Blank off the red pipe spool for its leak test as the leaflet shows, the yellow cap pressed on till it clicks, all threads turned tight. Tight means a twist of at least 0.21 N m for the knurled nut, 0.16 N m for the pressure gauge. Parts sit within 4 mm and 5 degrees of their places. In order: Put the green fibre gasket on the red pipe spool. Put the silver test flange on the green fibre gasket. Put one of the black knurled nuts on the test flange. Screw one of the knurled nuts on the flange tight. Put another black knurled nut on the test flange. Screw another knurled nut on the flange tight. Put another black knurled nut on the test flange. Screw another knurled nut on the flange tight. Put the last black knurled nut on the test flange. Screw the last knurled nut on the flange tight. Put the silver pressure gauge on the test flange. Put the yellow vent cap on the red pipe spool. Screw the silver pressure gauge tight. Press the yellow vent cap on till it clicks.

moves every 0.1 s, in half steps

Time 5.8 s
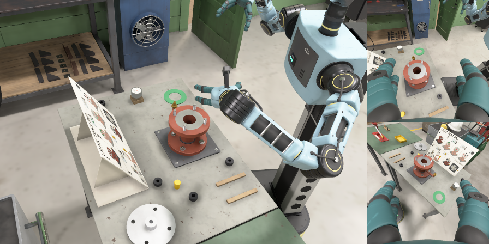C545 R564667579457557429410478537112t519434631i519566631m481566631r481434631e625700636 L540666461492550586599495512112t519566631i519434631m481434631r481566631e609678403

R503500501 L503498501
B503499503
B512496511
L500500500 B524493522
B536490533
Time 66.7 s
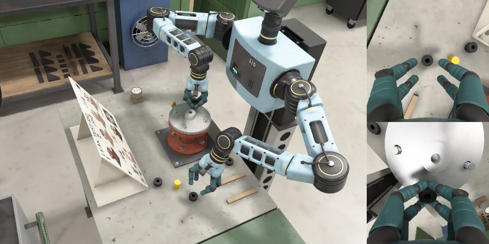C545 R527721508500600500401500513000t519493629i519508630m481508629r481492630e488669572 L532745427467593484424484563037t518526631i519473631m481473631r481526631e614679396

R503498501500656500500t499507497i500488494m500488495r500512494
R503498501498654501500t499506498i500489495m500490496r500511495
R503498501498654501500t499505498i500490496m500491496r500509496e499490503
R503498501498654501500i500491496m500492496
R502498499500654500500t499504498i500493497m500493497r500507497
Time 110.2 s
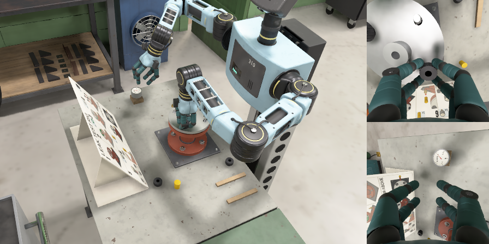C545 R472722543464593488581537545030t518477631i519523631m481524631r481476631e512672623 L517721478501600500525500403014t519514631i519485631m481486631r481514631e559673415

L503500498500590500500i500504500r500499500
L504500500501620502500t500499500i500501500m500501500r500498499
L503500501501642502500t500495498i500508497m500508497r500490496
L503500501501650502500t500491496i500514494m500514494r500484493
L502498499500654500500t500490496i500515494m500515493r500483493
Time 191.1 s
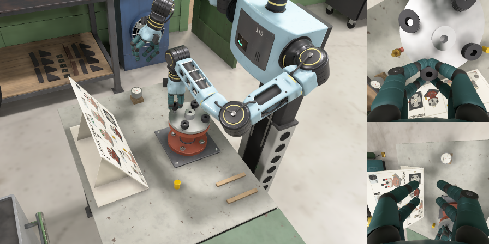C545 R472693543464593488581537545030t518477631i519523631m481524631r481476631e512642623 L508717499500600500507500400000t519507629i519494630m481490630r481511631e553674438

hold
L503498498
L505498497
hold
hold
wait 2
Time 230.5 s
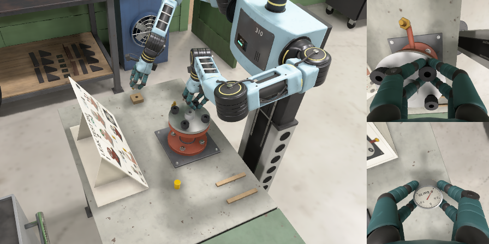C545 R464738556462592494488502599031t519477630i519524631m481524630r481476630e512650621 L528723508500600500595500530003t519508630i519489631m481491630r481510630e546653435

L504498500500550500500r500486493
L504496500500550500500t499493497i500516493m500512495r500486494
L504496500500542500500t499493497i500517492m500513494r500486493
hold
L506496501r500487494
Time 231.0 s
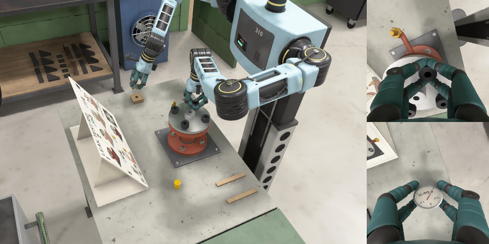C545 R464738556462592494488502599031t519477630i519524631m481524630r481476630e512650621 L528723508500600500600500503000t520505628i519491630m481495628r481507629e546652435

Li500516493m500509495
Lt499496499i500514494m500508496r500489495
Lt499497499i500513494m500507497r500490496
L506496501501504502500t499498499i500512495m500505497r500491496
L506496501500514500500t498499500i500510496m500504498r500493497
L506496501500526500500t498500500i500508497m500502499r500495498
L506496501500534500500t498501501i500507498m500501500r500496499
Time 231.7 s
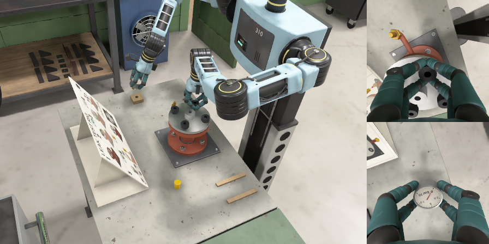C545 R464738556462592494488502599031t519477630i519524631m481524630r481476630e512650621 L528723507500600500600500497000t520504629i519490631m481495629r481508630e546651435

L506496501500538500500t498502501i500507498m500499500r500497499
L506496501500540500500t498504502i500506499m500497501r500498500
L506496501500538500500i500506499m500495502r500498500
L506496501500530500500t498506502i500505498m500494502r500498500
Lr500498499
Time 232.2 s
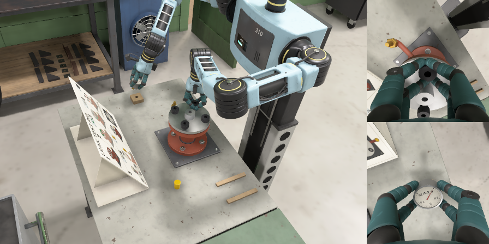C545 R464738556462592494488502599031t519477630i519524631m481524630r481476630e512650621 L528723507500600500596500473000t521503628i519488632m481498628r481511631e546650435

Li500505498m500492502r500498499
hold
hold
L504498500500500500500
hold
hold
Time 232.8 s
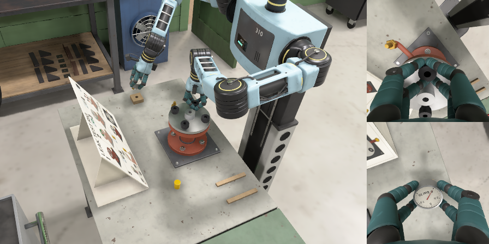C545 R464738556462592494488502599031t519477630i519524631m481524630r481476630e512650621 L528723507501600500596500471000t521503628i519487632m481498628r481511631e546650435

Lm500492503
L503498498500500500500
hold
hold
hold
R505496497500498500500 Lt499505502
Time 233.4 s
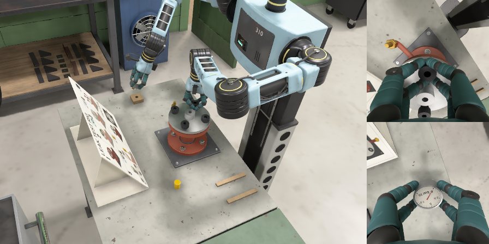C545 R464738556462592494488502599031t519477630i519524631m481524630r481476630e512650621 L528723507501600501596500473001t521504629i519487632m481497628r481511631e546650435

R513486487504490500500 L504498502498490501500t498507503i500504499m500491503r500500499
R527472474509478499500 L505492504498476501500t498512503i500497499m500486503r500505500
R543456455516456500500 L505474504499476503500t498517502i500491499m500481503r500511500
R558446441522434501500 L507450500t498518502i500489499m500480503r500512500
R567442433524416501500 L519428486502494508500t499511500i500490499m500482502
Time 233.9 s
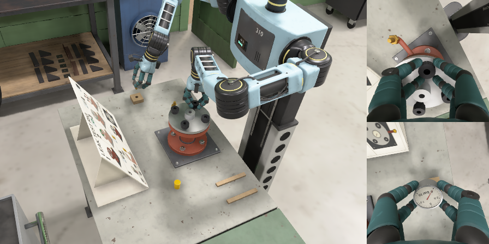C545 R469733550464593493468495595031t519477630i519524631m481524630r481476630e511650621 L528720507500600501599500484023t519519631i519481631m481483631r481519631e546649435

R570442431525404503500 L533422461503498512500t499505500i500495500
R569444429526396508500 L547438427505500520500i500499500m500497500
R568448428526392508500 L551460396506500525500m500501500
R564452428526390505500 L547484377503498517500
R563456431529390501500e463494459 L537502369501492506500
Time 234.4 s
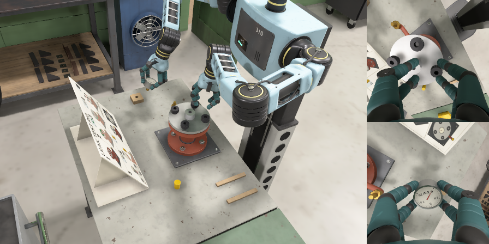C545 R483722536468594486415478548031t519477630i519524631m481524630r481476630e507650617 L535708493487599504598514485032t518524631i519476631m481476631r481524631e557642417

R560458433529390498500e455486450 L524518370500472496500
R559460436529388498500e452484440 L510528374500448493500
R559462436528388499500 L498536382503424498500
R562464436527386502500 L490540389506410506500
R565464434524386504500 L485544399509402515500
